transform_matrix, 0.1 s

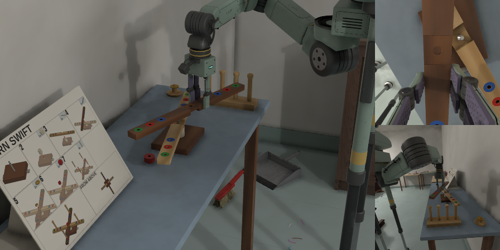R 592 158 134, -1 -1 -100, 94 -34 0, 35. Base. Camera -57 1765 898, 36 -82 -44, -92 -39 -1
matrix: 0.344 0.939 -0.005 0.592 0.939 -0.344 -0.008 0.158 -0.009 -0.002 -1.000 0.134; gripper: 0.035
base: 0.000 0.000 0.000

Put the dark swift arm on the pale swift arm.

matrix: 0.486 0.874 0.002 0.599 0.874 -0.486 0.000 0.163 0.001 0.002 -1.000 0.134; gripper: 0.001
